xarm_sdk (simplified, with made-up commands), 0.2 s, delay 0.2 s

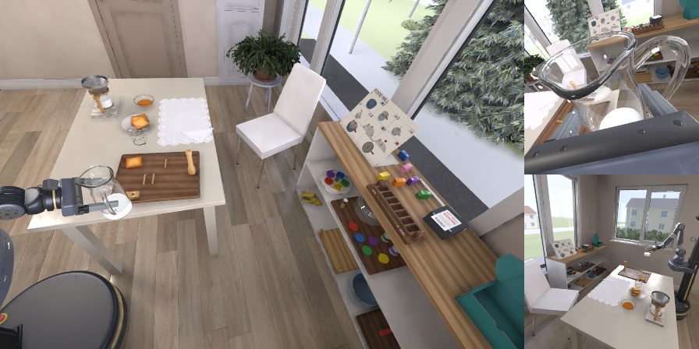R 537 3 306, 94 0 -34, 0 -100 0, 90. Base. Camera 667 -589 942, 41 53 -74, 86 -50 11
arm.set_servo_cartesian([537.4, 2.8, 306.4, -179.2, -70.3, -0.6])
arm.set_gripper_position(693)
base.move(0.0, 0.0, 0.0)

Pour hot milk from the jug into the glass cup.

arm.set_servo_cartesian([537.1, 2.2, 307.5, -179.4, -70.4, -0.4])
arm.set_gripper_position(554)
base.move(70.1, -57.4, -1.6)
